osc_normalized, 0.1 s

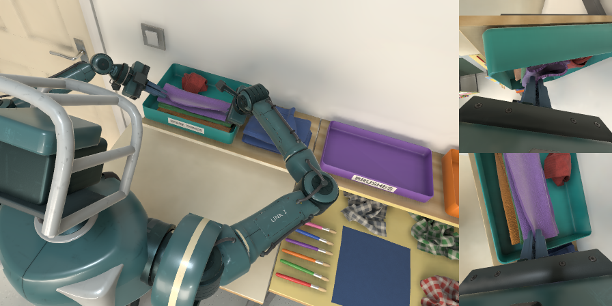R 598 -113 398, 40 41 -82, 90 0 44, 3. L 590 125 399, 31 -76 -57, 90 6 42, 3. Base. Camera -127 -306 1167, 59 14 -80, 33 -94 7

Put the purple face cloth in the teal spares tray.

[0.000, 0.000, 0.000, 0.000, 0.000, 0.000, 0.95, 0.000, 0.000, 0.000, 0.000, 0.000, 0.000, 0.94, 0.000, 0.000, 0.000]
